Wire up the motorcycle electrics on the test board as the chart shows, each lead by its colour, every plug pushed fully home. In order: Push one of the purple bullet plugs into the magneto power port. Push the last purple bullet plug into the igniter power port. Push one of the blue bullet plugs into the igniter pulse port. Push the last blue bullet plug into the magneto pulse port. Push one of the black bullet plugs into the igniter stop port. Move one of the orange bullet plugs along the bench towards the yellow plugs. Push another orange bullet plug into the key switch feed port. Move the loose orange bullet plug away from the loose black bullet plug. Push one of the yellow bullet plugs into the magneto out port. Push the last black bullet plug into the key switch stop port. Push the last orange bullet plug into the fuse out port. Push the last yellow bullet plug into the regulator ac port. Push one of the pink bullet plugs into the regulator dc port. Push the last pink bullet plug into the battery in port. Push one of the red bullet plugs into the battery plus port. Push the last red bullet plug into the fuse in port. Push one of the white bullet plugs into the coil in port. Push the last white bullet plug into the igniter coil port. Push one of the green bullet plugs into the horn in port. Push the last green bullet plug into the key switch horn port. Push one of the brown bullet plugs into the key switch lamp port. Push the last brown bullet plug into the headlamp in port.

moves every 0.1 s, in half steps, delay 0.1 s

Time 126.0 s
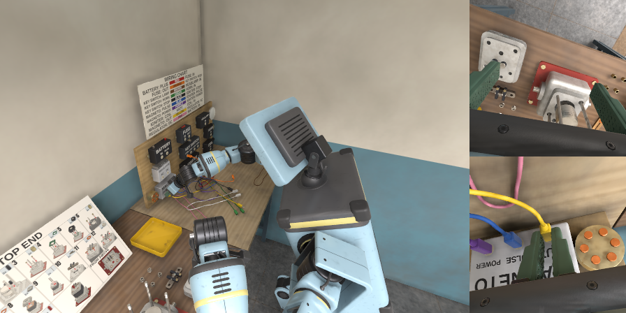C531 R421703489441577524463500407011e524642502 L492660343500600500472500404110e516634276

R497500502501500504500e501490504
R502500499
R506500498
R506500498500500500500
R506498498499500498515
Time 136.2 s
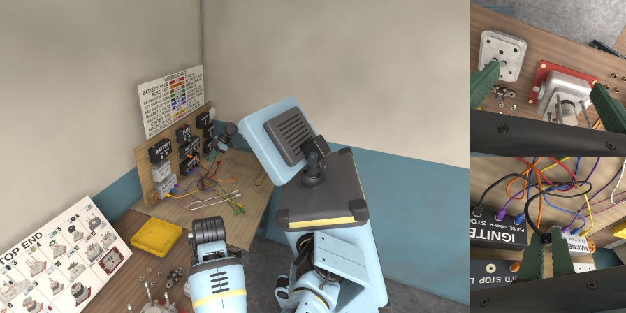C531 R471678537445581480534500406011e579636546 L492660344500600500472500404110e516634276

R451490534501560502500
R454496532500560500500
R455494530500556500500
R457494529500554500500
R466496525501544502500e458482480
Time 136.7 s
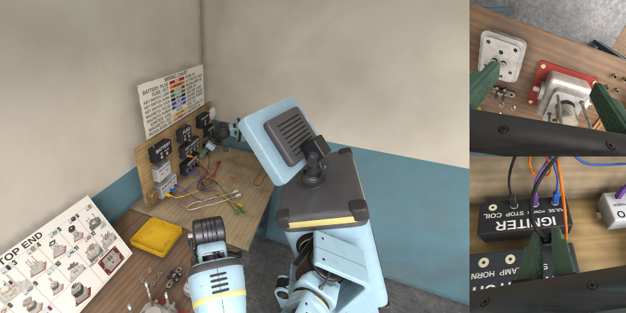C531 R458676546442581511481500402011e569633543 L492660344500600500472500404110e516634276

R477498516501528502500
R491498507500514500500
hold
R501500502
hold
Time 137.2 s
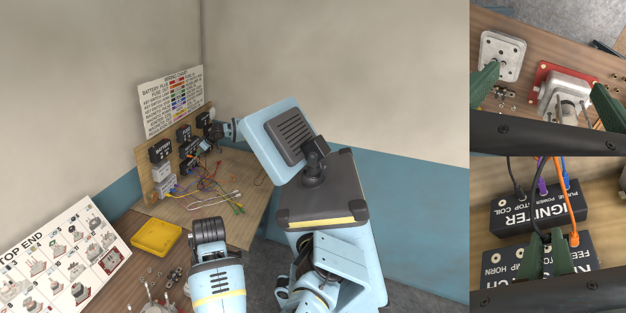C531 R454676549444580522463500407011e562631539 L492660344500600500472500404110e516634276

hold
hold
hold
R495498509
R491496520499500498500
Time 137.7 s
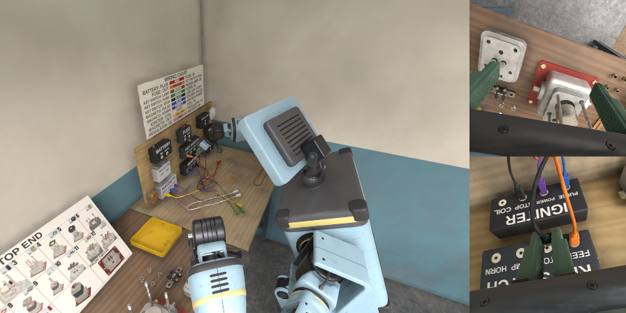C531 R454676549444580522463500407011e562631539 L492660344500600500472500404110e516634276

R488498517
R486504511
R483508508
R483506508
R485502507
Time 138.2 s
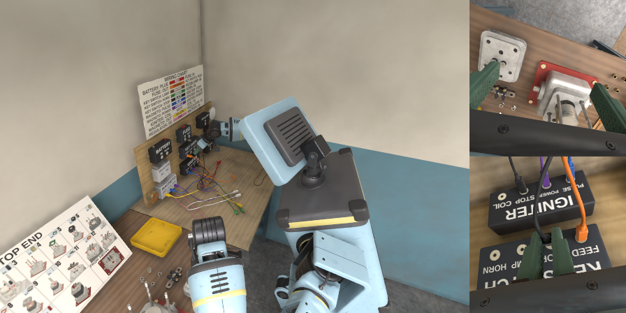C531 R450677553445581522463500407011e558632537 L492660344500600500472500404110e516634276

R485500507
R487504506
hold
hold
R485500507498500494500
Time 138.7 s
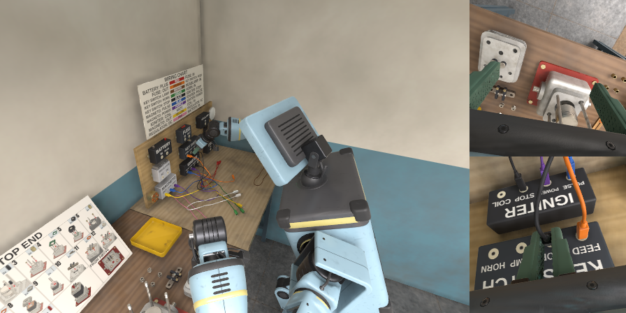C531 R449676553446581521463500407011e556632536 L492660343500600500472500404110e516634276

R483498508496500488500
R482502506504502505500
R482504507509502521500
hold
R482500507501500504500
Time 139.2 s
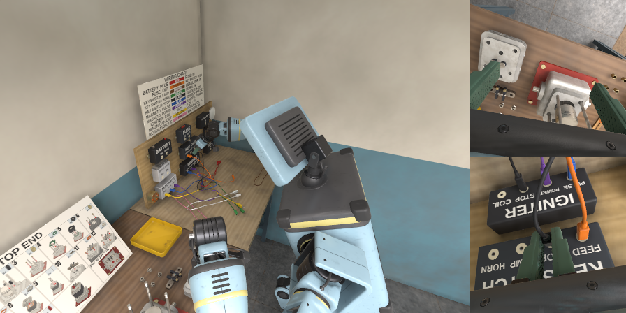C531 R449676553445580522463500407011e556632536 L492660343500600500472500404110e516634276

R482498506500500500500
hold
hold
R494500502501500502500
R505500496e516492508
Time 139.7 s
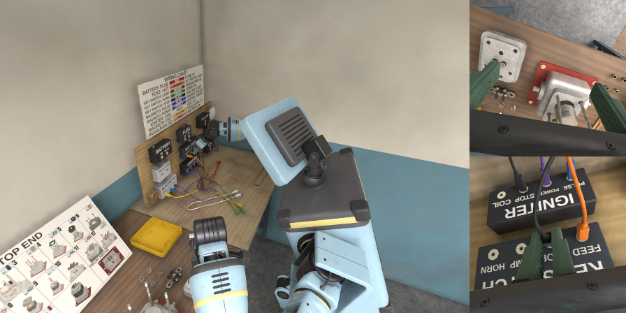C531 R449676553446581522463500407011e555632536 L492660343500600500472500404110e516634276

R515500490500500500500e519492511
R525498483e522492511
R524496479
R515492483
hold
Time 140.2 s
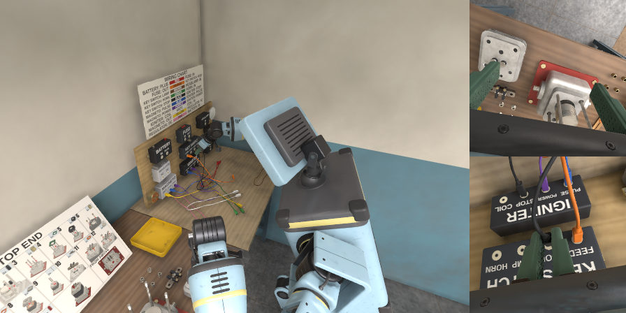C531 R453675550446581522463500407011e560630538 L492660343500600500473500404110e516634276

R500500497
hold
hold
R500502503501500504500
R498504504503500510500
R498506504506500513500
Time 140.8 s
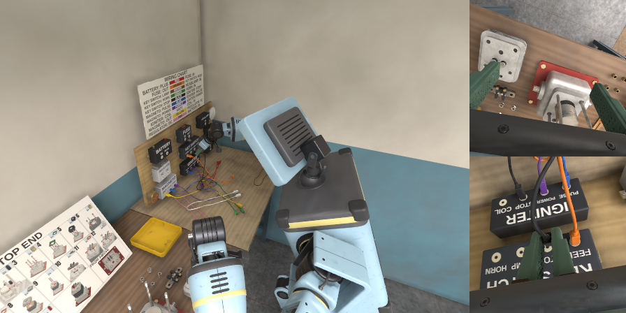C531 R453676549445581522463500407011e561630539 L492660343500600500472500404110e516634276

R498504504506500513500
R498504504506500513500
R498504504506500513500
R499504506506500513500
R499504506504500512500
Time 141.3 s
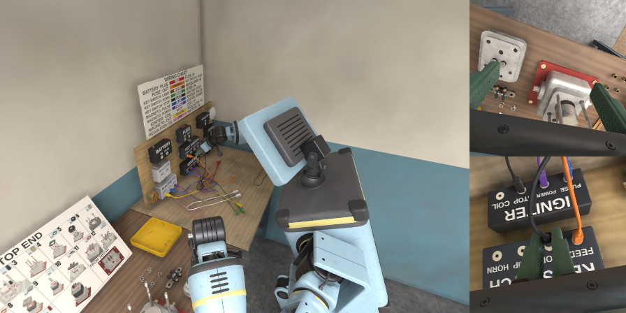C531 R453677550435572526463500407011e566633541 L492660344500600500472500404110e516634276

R498504504504500512500
R495502504504500512500
R492502506
R488502507
R485502507
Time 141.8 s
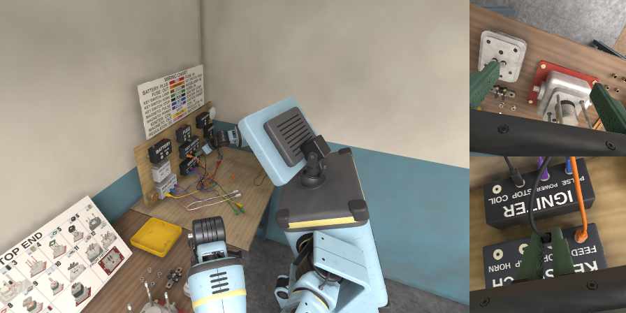C531 R452678552429564529463500407011e568635542 L492660344500600500472500404110e516634276

R483502508
R484502505
R487500506
R491500505
hold
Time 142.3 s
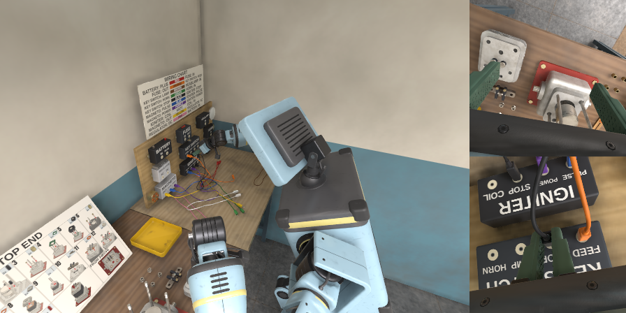C531 R448678553429564529463500407011e565635541 L492660343500600500472500404110e516634276

hold
R489500506501500502500
R482500506
R479500509e483494491
R475500510501500504500
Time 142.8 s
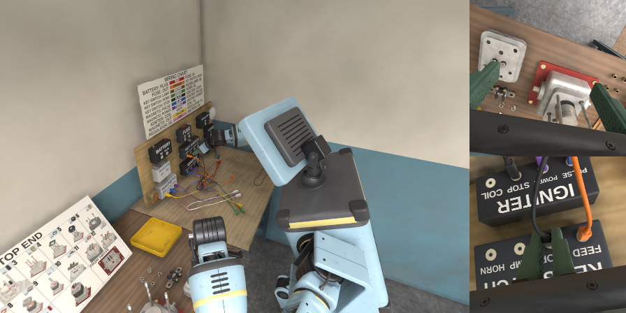C531 R448678554429564528463500407011e563636540 L492660343500600500472500404110e516634276

R479500509
hold
hold
R485502507505500509500
R488502507504500512500
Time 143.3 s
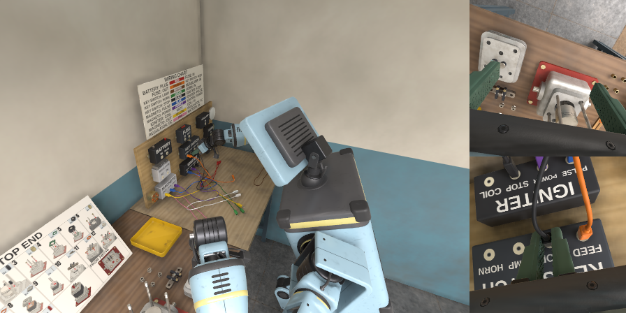C531 R447678554429564528463500407011e562635540 L492660343500600500472500404110e516634276

R488500507500500500500
R485498507497500490500
R482500506499500498500
R481504508504500512500
R479502509
